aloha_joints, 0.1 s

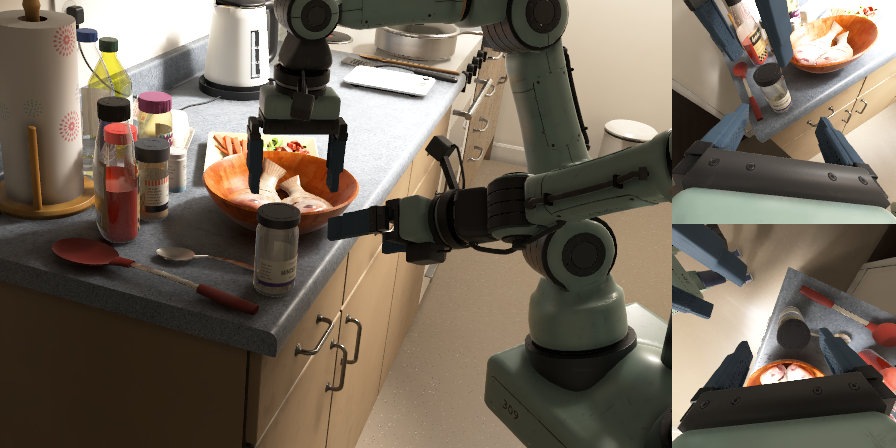R joints 18 -2 13 88 -19 84 97, 308 -323 171, 0 0 -100, 98 -22 0, 94. L joints -32 18 25 126 37 -12 91, 246 -229 128, 37 -79 -50, -90 -16 -41, 94. Torso joints 290. Camera 720 534 587, -44 -78 -45, -89 45 9
[-0.562, 0.319, 0.437, 2.192, 0.640, -0.206, 1.583, 1.00, 0.313, -0.035, 0.234, 1.544, -0.326, 1.466, 1.699, 1.00, 0.290]

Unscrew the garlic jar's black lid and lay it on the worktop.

[-0.582, 0.575, 0.587, 2.230, 0.581, -0.794, 1.933, 1.00, 0.328, -0.013, 0.229, 1.526, -0.327, 1.456, 2.056, 1.00, 0.290]
